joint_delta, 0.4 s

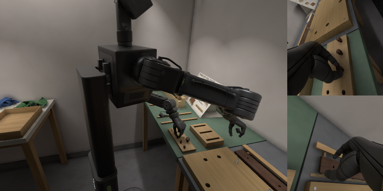R joints 70 40 -100 85 37 -77 98, 570 -279 113, -9 -12 -99, 77 -63 1, 19, tips 13 17 105, 13 61 105, 5 37 62, -9 34 55, -18 33 50. L joints 29 22 -71 98 43 -52 -16, 354 -62 40, 1 0 -100, -17 98 0, 3, tips 13 -27 104, 14 -48 105, 5 -37 55, -8 -34 49, -18 -33 44. Torso joints 925. Base. Camera -198 -630 640, 44 81 -39, 88 -48 0

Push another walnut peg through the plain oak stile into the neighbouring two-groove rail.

R500500500500500500500501t500500500i500500500m500500500r500500500l500500500 L511508509541501466522497t502490496i502510496m500500498r499499500l500499499 B500500500
